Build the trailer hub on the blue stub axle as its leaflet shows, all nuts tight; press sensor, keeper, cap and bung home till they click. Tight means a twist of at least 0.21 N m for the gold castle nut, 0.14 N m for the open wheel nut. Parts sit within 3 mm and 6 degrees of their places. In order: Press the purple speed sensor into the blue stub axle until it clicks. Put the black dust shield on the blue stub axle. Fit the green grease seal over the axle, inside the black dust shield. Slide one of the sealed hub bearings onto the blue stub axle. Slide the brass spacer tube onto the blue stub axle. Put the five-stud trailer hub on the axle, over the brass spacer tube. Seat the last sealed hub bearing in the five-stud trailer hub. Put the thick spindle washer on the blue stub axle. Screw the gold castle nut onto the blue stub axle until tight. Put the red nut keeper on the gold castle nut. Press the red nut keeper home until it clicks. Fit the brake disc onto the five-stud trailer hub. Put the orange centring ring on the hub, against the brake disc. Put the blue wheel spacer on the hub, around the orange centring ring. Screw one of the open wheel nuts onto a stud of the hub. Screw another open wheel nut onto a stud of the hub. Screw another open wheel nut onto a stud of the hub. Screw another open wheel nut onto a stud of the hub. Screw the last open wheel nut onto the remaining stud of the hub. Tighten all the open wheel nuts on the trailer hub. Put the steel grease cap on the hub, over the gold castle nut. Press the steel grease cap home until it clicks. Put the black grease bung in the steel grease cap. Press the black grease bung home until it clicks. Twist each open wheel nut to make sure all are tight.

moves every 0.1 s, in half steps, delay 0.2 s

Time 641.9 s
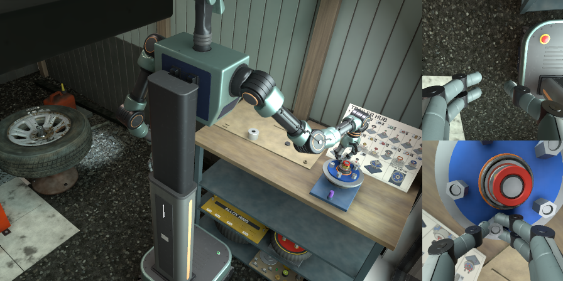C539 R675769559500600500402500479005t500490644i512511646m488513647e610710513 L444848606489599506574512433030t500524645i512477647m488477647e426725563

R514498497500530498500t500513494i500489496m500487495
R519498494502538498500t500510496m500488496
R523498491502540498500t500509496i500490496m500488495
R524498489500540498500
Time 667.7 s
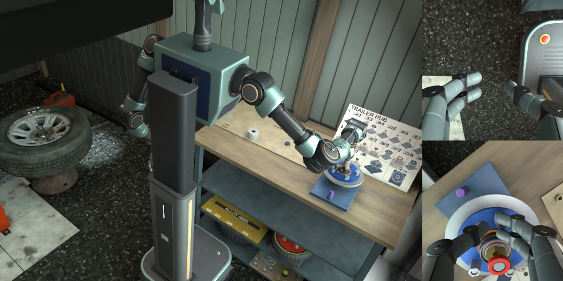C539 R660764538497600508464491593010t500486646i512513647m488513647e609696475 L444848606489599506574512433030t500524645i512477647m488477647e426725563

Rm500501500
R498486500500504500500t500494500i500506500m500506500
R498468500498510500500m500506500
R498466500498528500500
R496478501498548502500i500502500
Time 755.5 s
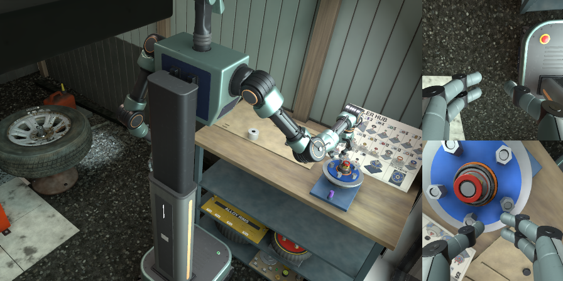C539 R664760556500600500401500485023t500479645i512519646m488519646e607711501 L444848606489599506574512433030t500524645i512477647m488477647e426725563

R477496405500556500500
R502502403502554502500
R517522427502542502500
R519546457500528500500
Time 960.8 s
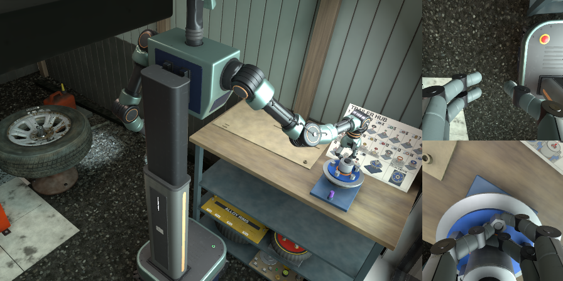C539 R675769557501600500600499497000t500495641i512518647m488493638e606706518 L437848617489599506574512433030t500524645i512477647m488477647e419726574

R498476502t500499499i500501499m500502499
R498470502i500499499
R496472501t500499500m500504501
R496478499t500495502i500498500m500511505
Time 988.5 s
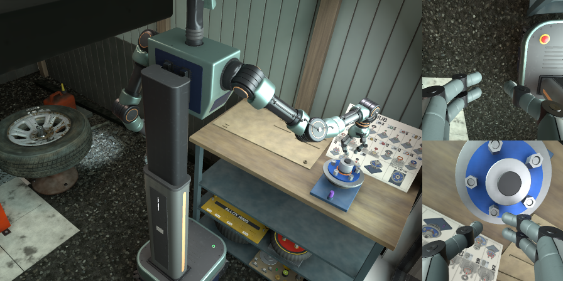C539 R680756557500600500400500505025t500478645i512520647m488520647e610700519 L437848617489599506574512433030t500524645i512477647m488477647e419725574

R498552500
R498540498
R496520499
hold
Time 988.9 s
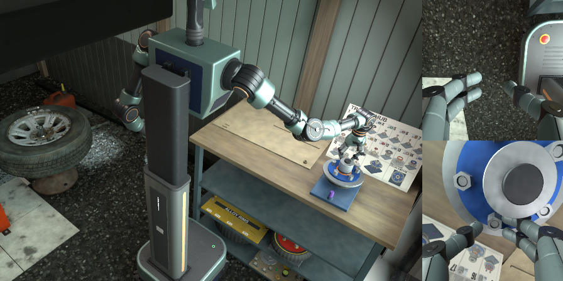C539 R680768558500600500400500503025t500478645i512520647m488520647e609703523 L437848617489599506574512433030t500524645i512477647m488477647e419725574

hold
hold
Rt500504500i500496500m500496500
Rt500510500i500495500m500490500
Ri500495500m500495500
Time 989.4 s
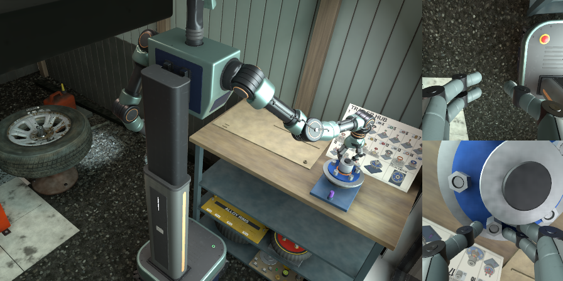C539 R680770558500600500400500503025t500478645i512520647m488520647e608703523 L437848617489599506574512433030t500524645i512477647m488477647e419725574

Rt500505500i500495500m500495500
Rt500499500i500495500m500496500
Rt500510496i500492497m500491497
Rt500521490i500485493m500484493
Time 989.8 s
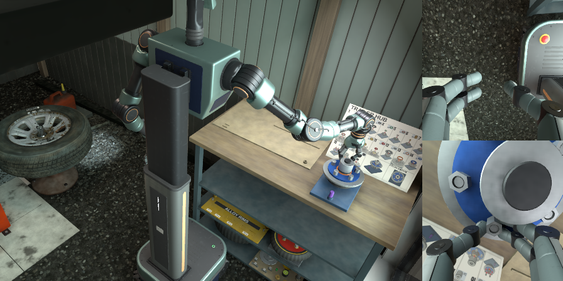C539 R680770558500600500400500503011t500486645i512516647m488514647e608703523 L437848617489599506574512433030t500524645i512477647m488477647e419726574

Rt500523488i500484492m500484492
R498496498500502500500i500483492
R498496498500516500500t500520490
R498496498500530498500t500519490i500484493m500486493
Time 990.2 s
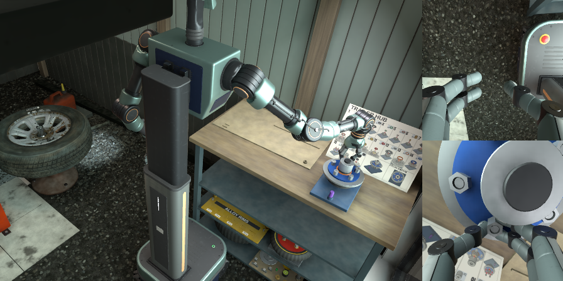C539 R680770558500600500400500503005t500489645i512513646m488509646e608703523 L437848617489599506574512433030t500524645i512477647m488477647e419726574

R498496498502538498500t500519491i500485493m500487494
R498496498502540498500t500518491
R498496500500540500500i500485494
R498496500500540500500i500486494
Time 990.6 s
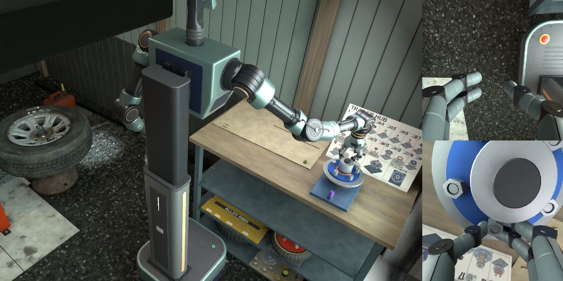C539 R680770557500600500402500521006t500489645i512513646m488510646e608703523 L437848617489599506574512433030t500524645i512477647m488477647e419725574

R498496500500538498500t500519490i500484493m500486493
R498496500500538498500t500520489i500483492m500484492
R498496500500536498500t500522487i500481491m500482491
R498498500500534498500
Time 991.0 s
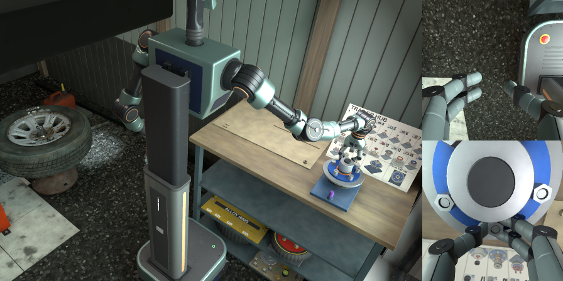C539 R680770557500600500412500548005t500489645i512514647m488510646e608703523 L437848617489599506574512433030t500524645i512477647m488477647e419725574

R498496500500532498500t500523487
R498496500500532500500t500524487i500480491m500481491
R490506502500530502500t500523487i500480491m500489494
R488504501500528500500m500496498
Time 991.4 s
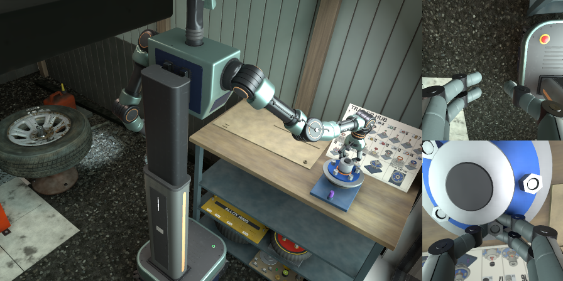C539 R681769557501600500426501567001t500490644i512513646m488503643e609703523 L437848617489599506574512433030t500524645i512477647m488477647e419725574

R484506501500528498500t500521489i500481492m500501501
R486506501500526498500t500519490i500482492m500504502
R486506501500516500500t500517491i500483493m500504503
Rt500516492i500484493m500504503
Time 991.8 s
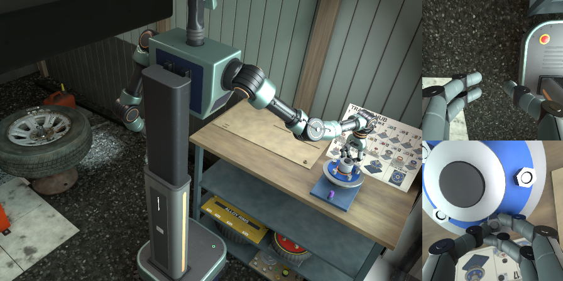C539 R682769557501600500440500580000t500491644i512514646m488492638e609702523 L437848617489599506574512433030t500524645i512477647m488477647e419726574

Rt500514493i500484494m500504502
R487502497498502500500t500513494i500485495
Ri500486495m500503502
Rt500512495m500503502
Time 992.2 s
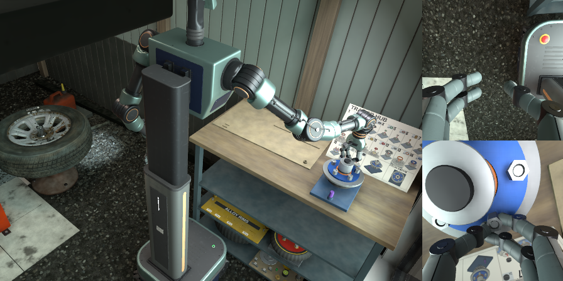C539 R681769557501600501445500584000t500492643i512515647m488496640e609703523 L437848617489599506574512433030t500524645i512477647m488477647e419725574

R487502497t500509496i500489496
R489494496t500504499i500496499m500501500
R489486494t500500499i500499500
R489476494t500499499i500500499m500502500
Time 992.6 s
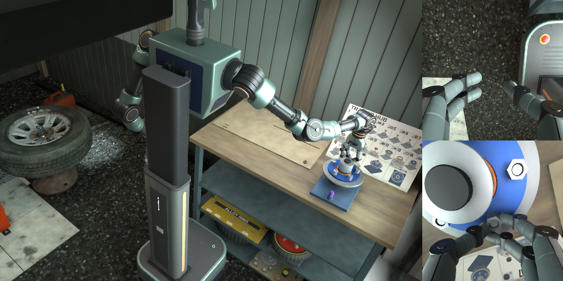C539 R681769558501600500446500584000t500491644i512516647m488497641e608703523 L437848617489599506574512433030t500524645i512477647m488477647e419725574

R491472496t500497499i500503499m500503500
R493476497m500503500
R498482498t500496501i500499500m500511503
R500490500t500496501i500498500m500513505
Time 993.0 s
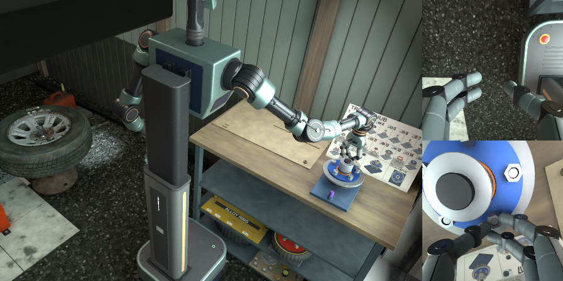C539 R680765557501600500446500584002t500489644i512517647m488499641e609703521 L437848617489599506574512433030t500524645i512477647m488477647e418725574

Rm500512505
Rt500498501m500508503
Rt500498501
R496490499t500495501i500503500m500507501
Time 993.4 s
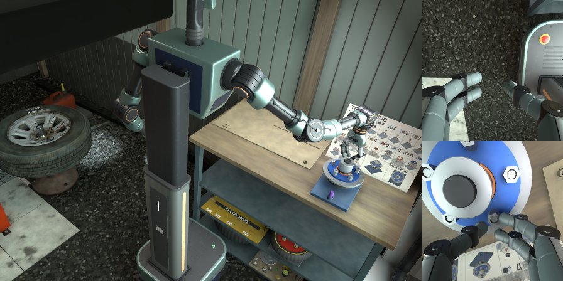C539 R680763557501600500446500584012t500485645i512517647m488511645e609702521 L437848617489599506574512433030t500524645i512477647m488477647e419726574

R496464499
R493438497500504500500i500503500
R478442494500522500500
R455460491500544500500
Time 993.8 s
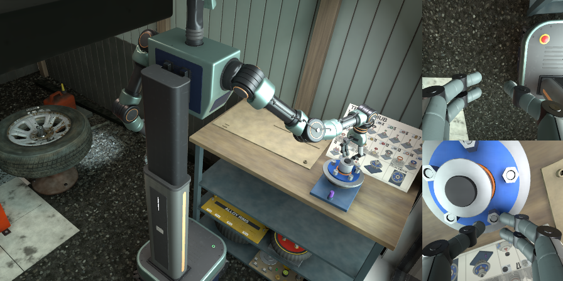C539 R680760557500600500446500584020t500481646i512518647m488518647e609702520 L437848617489599506574512433030t500524645i512477647m488477647e419725574

R438482487500560502500
R431494484500564502500
R438512487500558502500
R453528492502548502500
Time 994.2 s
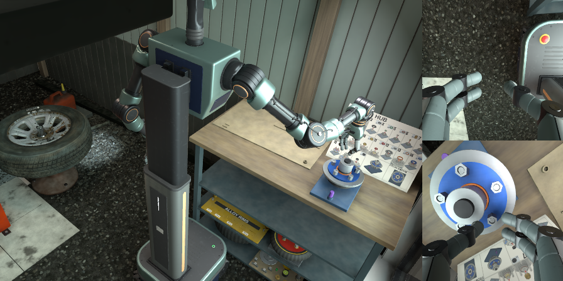C539 R672752555501600500471501596023t500479646i512520647m488519647e608701509 L437848617489599506574512433030t500524645i512477647m488477647e419725574

R472546496502528502500
R489554498500510500500
R496538501
hold
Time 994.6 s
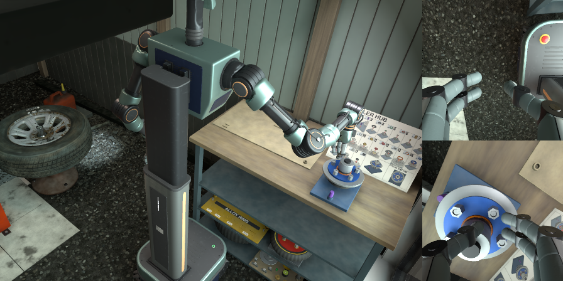C539 R663757553500600500504500600023t500479646i512520647m488520647e604703500 L437848617489599506574512433030t500524645i512477647m488477647e419725574

hold
hold
R499512496t500499500i500501500m500501500
R501526496
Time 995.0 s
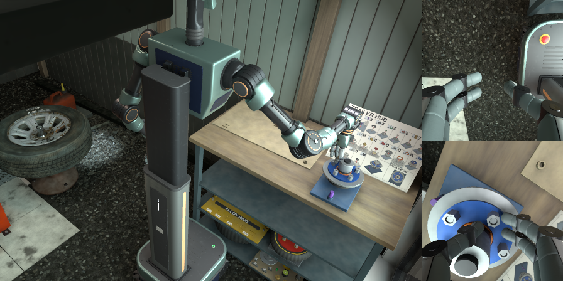C539 R662763554500600500504500600023t500479646i512520647m488520647e603705501 L437848617489599506574512433030t500524645i512477647m488477647e419725574

R502532498m500501500
R500526500m500501500
R498514500
hold
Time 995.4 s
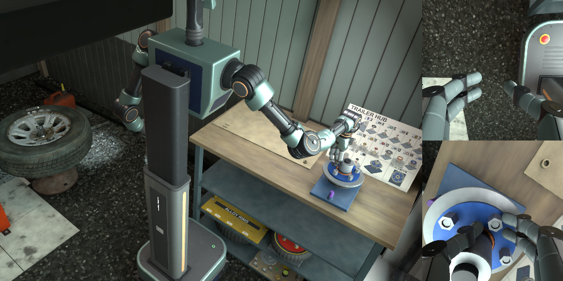C539 R663767553500600500504500600025t500479646i512521647m488520647e602707503 L437848617489599506574512433030t500524645i512477647m488477647e419726574

hold
hold
R500498498
hold
hold
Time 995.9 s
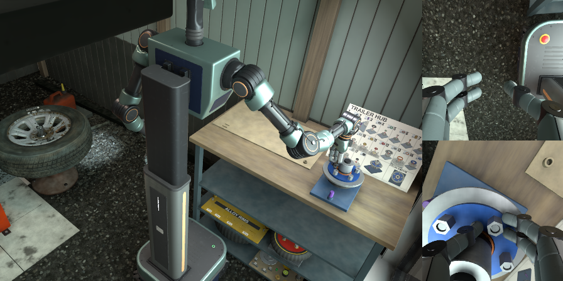C539 R663769553500600500504500600025t500478646i512521647m488521647e601707503 L437848617489599506574512433030t500524645i512477647m488477647e419725574

hold
Rt500506500i500494500m500494500
hold
Rt500506500i500498500m500494500
Rt500506500i500500499m500494500
Rt500506500m500494500
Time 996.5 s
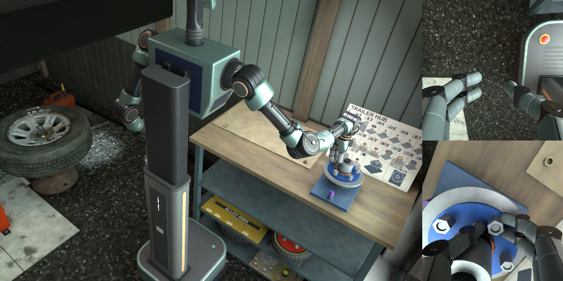C539 R663769553500600500504500600018t500482646i512518647m488517647e601707503 L437848617489599506574512433030t500524645i512477647m488477647e419726574

Rt500506500m500494500
Rt500506497i500496499m500495498
Rt500515492i500487496m500488495
Rt500518491i500484495m500487494
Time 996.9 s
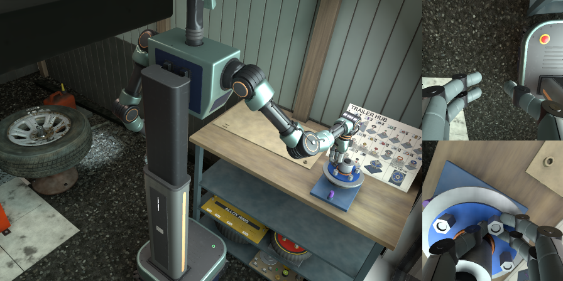C539 R663769553500600500504500600009t500489646i512518646m488511647e601707503 L437848617489599506574512433030t500524645i512477647m488477647e419725574

Rt500520489i500482494m500485493
R498496498500508500500t500523487i500479492m500482491
R496496499500518500500t500525485i500477490m500481490
R496496499500528500500t500526484i500476490m500480490
R496496499500530500500t500529481i500473488m500477488
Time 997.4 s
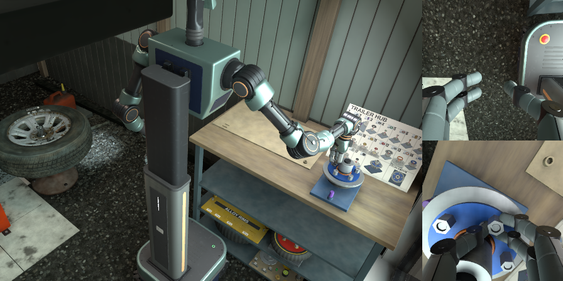C539 R663769553500600500506500600005t500491645i512517647m488509646e601707503 L437848617489599506574512433030t500524645i512477647m488477647e419726574

R496496499500530500500t500532478i500471486m500475486
R494496501500530500500t500534476i500467483m500483490
R495496503500532498500t500532478m500489493
R495496503500532498500
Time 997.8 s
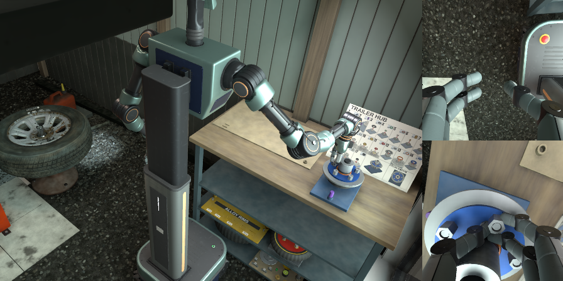C539 R663770552500600500526500596000t500492644i512518647m488495640e601707503 L437848617489599506574512433030t500524645i512477647m488477647e419726574

R495494503500524500500t500528480m500493496
R497494505500512500500t500527481i500466482
Rt500526481i500466484m500499500
hold
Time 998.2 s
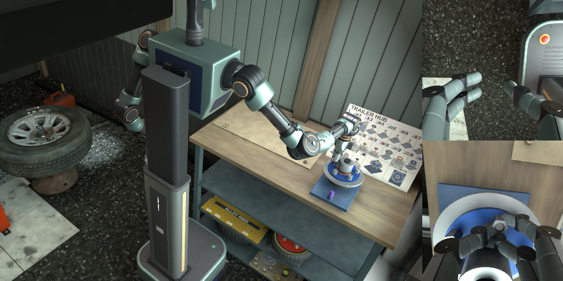C539 R663770552500600501546500589000t500498641i512519647m488486634e601707502 L437848617489599506574512433030t500524645i512477647m488477647e419725574

Rm500499500
Ri500464482m500499499
R495496505t500518488i500471488m500499500
R495486505t500507496i500490497
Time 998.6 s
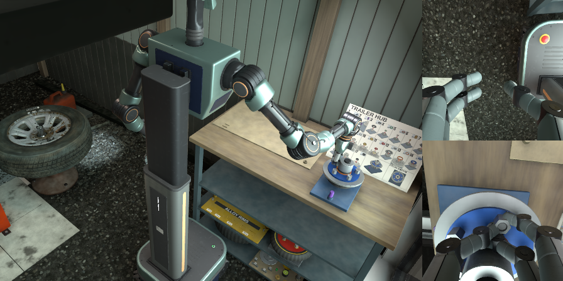C539 R663769552500600501547500588000t500501640i512521648m488485635e601707502 L437848617489599506574512433030t500524645i512477647m488477647e419725574

R495472505t500499500i500501500m500501500
R497462507t500498499i500501499m500503500
R497460505t500496500i500502500m500506502
R496478501t500491502i500504500m500515506
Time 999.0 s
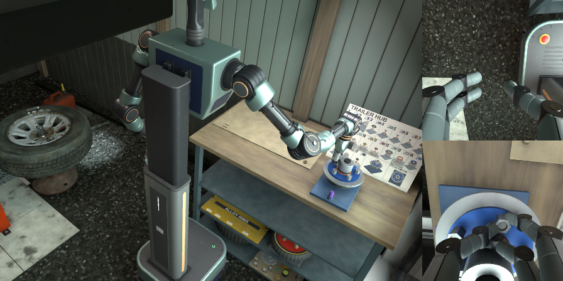C539 R663768552500600500547500588000t500500641i512523649m488485635e601706501 L437848617489599506574512433030t500524645i512477647m488477647e419726574

Rt500488504i500499499m500522509
Rt500487504i500495498m500524510
Rt500485506i500492499m500525511
Rt500484506m500526511
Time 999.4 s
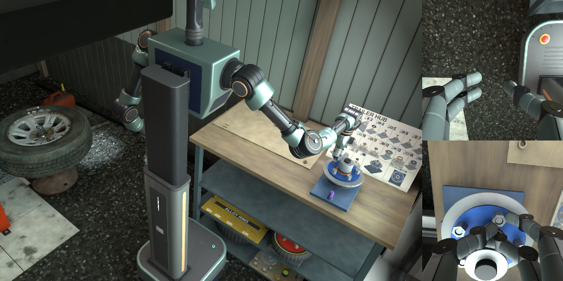C539 R663763553500600500547500588000t500498640i512524648m488489634e603705501 L437848617490599506574512433030t500524645i512477647m488477647e419725574

Ri500496500m500526512
R496496501498496500500t500478506i500502499m500530511
R498496500498492498500
R498498502498484498500t500478507i500503500m500531511
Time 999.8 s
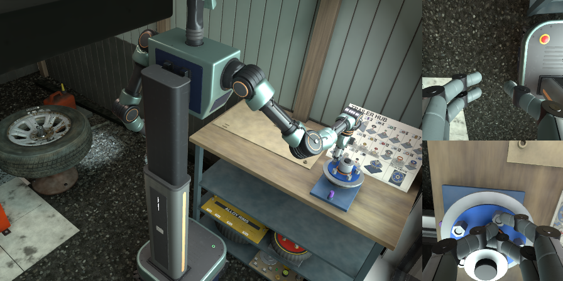C539 R663763553500600500547500588000t500499639i512517647m488490635e603705501 L437848617489599506574512433030t500524645i512477647m488477647e419726574

R498498502495478497500
R499496504495474497500t500477508m500532512
R501496506495472497500m500532512
R501496506495472497500m500533512
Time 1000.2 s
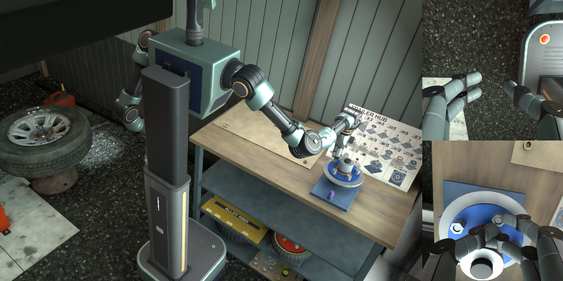C539 R663763553501600498537501593000t500498638i512520647m488491634e602706502 L437848617489599506574512433030t500524645i512477647m488477647e419726574

R499498504495474497500t500476508
R497498503495480497500
R498496502495484497500t500475508m500533512
R498496500498490498500
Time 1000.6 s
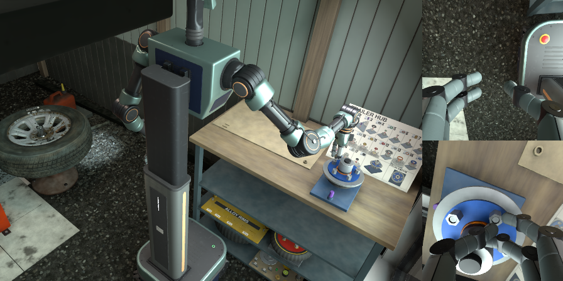C539 R664763555504600495518504598000t500498638i512520647m488491634e602707505 L437848617489599506574512433030t500524645i512477647m488477647e419725574

R498498500
hold
hold
hold
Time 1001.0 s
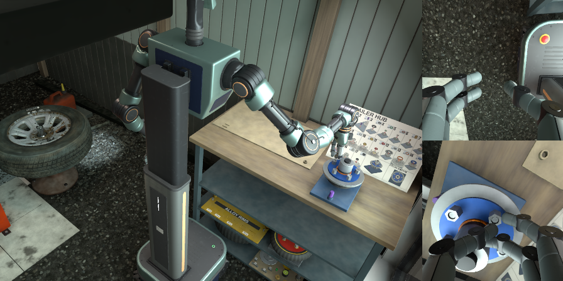C539 R664763555505600493511506599000t500498637i512520647m488491634e602708505 L437848617489599506574512433030t500524645i512477647m488477647e419726574

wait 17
Rm500533512
hold
hold
hold
Rm500534513
hold
Rm500533512
hold
hold
hold
hold
hold
Rt500485507m500533513
Rt500478509m500532513
Rm500531513
Rt500478509
Rt500479508m500530512
Rm500529512
Rt500488504
hold
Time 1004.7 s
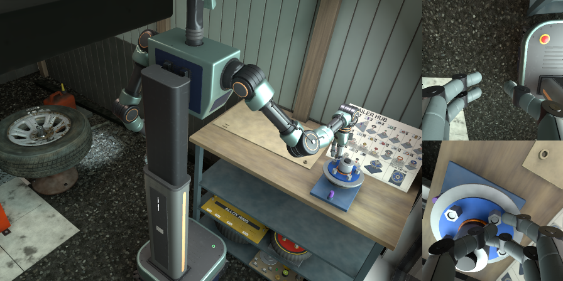C539 R664763555505600494511506599004t500491641i512520647m488503640e602708506 L437848617489599506574512433030t500524645i512477647m488477647e419726574

hold
Rt500499500
hold
Rt500500501m500499500
hold
Rt500501500
hold
R498500498
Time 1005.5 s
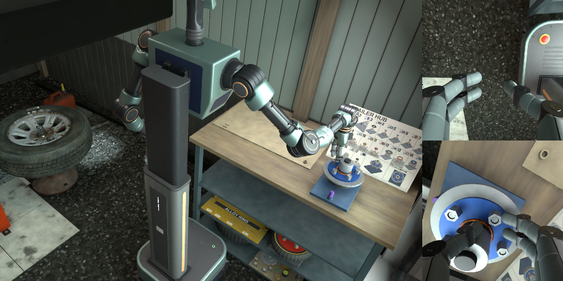C539 R664763555505600494511506599025t500479646i512520647m488520647e602708506 L437848617489599506574512433030t500524645i512477647m488477647e419726574

R500512498
R501526496
R500528498
R498526498
R498514498
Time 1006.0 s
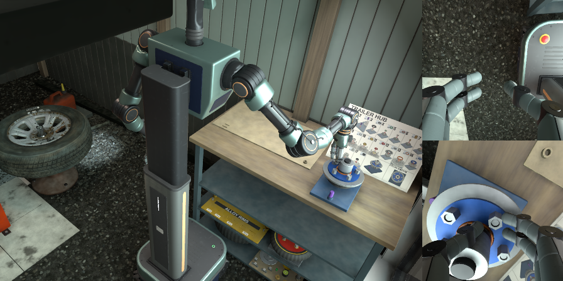C539 R664766554505600494511506599024t500479645i512520647m488520646e601708506 L437848617489599506574512433030t500524645i512477647m488477647e419726574

hold
hold
hold
R498498500
hold
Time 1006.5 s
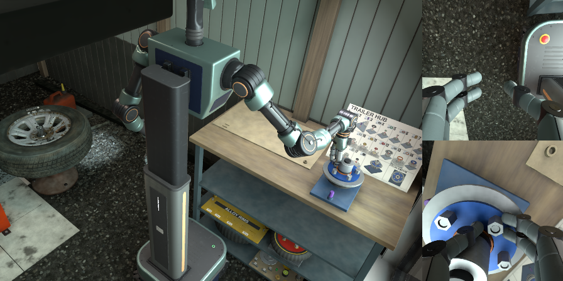C539 R664769554505600494511506599024t500479645i512520647m488520646e600710507 L437848617489599506574512433030t500524645i512477647m488477647e419725574

hold
hold
hold
hold
hold
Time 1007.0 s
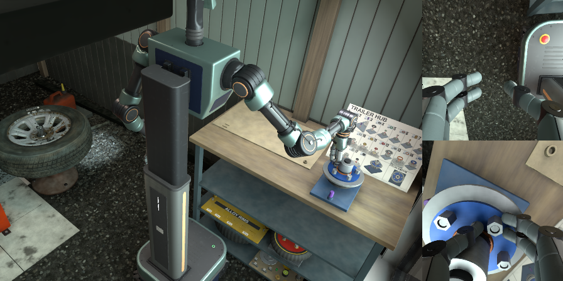C539 R664769555505600494511506599024t500479645i512520647m488520646e600710507 L437848617489599506574512433030t500524645i512477647m488477647e419726574

hold
hold
hold
hold
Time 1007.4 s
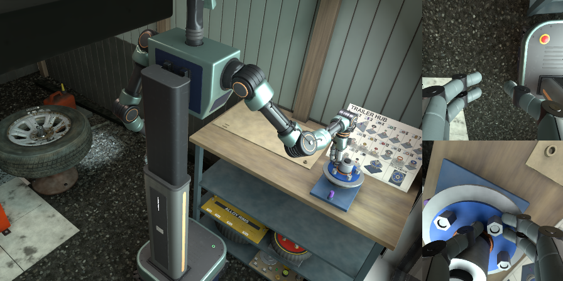C539 R664769555505600494511506599024t500479645i512520647m488520646e600710507 L437848617489599506574512433030t500524645i512477647m488477647e419726574

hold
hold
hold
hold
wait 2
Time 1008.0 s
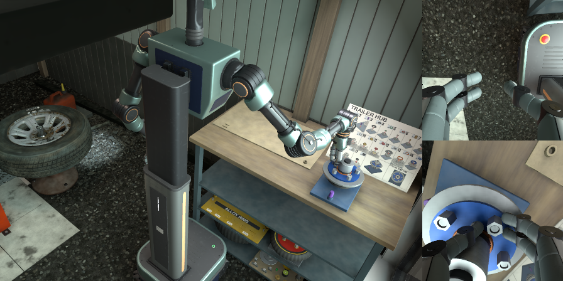C539 R664769555505600494511506599024t500479645i512520647m488520646e600710507 L437848617489599506574512433030t500524645i512477647m488477647e419726574

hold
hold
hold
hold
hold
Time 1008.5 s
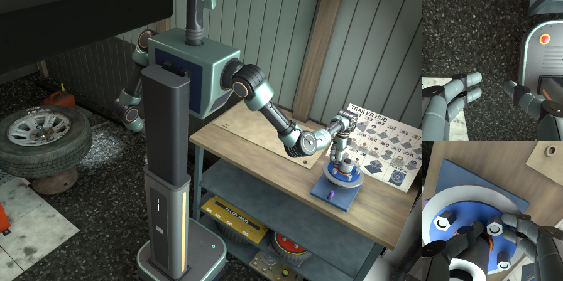C539 R664769555505600494511506599024t500479645i512520647m488520646e600710507 L437848617489599506574512433030t500524645i512477647m488477647e419726574

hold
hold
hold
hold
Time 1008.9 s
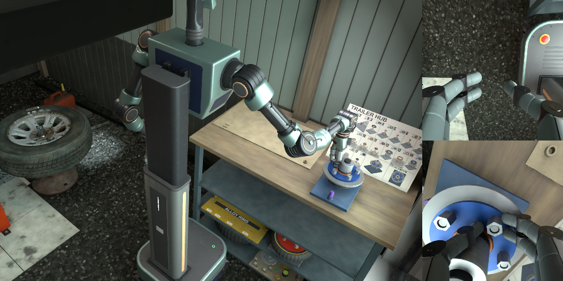C539 R664769555505600494511506599024t500479645i512520647m488520646e600710507 L437848617489599506574512433030t500524645i512477647m488477647e419726574

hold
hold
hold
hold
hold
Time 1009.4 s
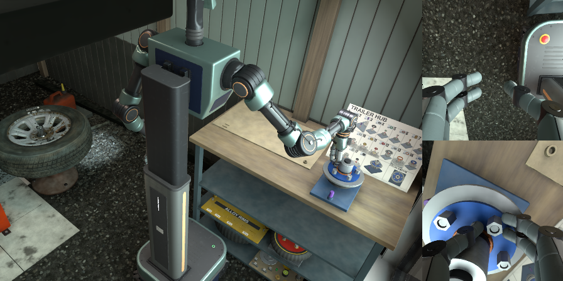C539 R664769555505600494511506599024t500479645i512520647m488520646e600710507 L437848617489599506574512433030t500524645i512477647m488477647e419726574

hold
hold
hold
Rt500505500i500495500m500495500
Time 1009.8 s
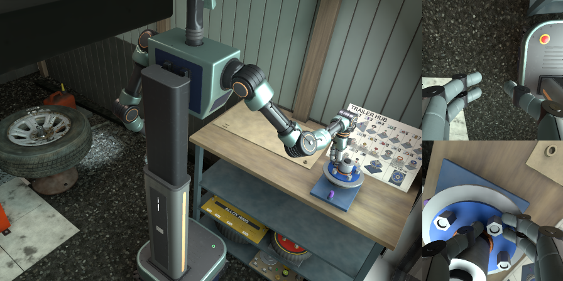C539 R664769555505600494511506599024t500479645i512520647m488520646e600710507 L437848617489599506574512433030t500524645i512477647m488477647e419726574

hold
Rt500505500i500495500m500495500
Rt500505500i500494500m500495500
Rt500505500i500494500m500495500
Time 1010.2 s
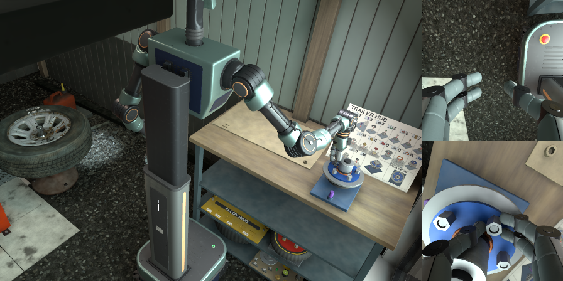C539 R664769555505600494511506599017t500483645i512517647m488517647e600710507 L437848617489599506574512433030t500524645i512477647m488477647e419725574

Rt500505500i500494500m500495500
Rt500505500i500499499m500495500
Rt500505500m500495500
Rt500504498i500495498m500497498
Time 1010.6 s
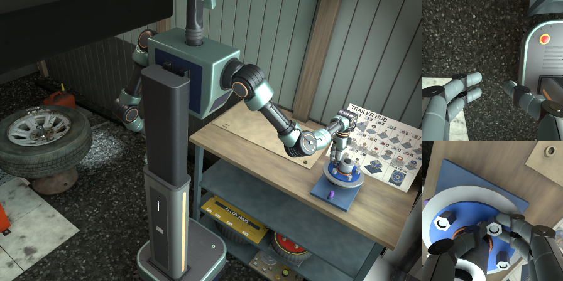C539 R664769555505600494511506599007t500488646i512513648m488511647e600710507 L437848617490599506574512433030t500524645i512477647m488477647e419725574

Rt500518490i500483493m500485493
Rt500530480i500472487m500475486
Rt500534476i500468483m500471483
R498498498500504500500
R498498498498516500500m500470483
R498498498498528498500
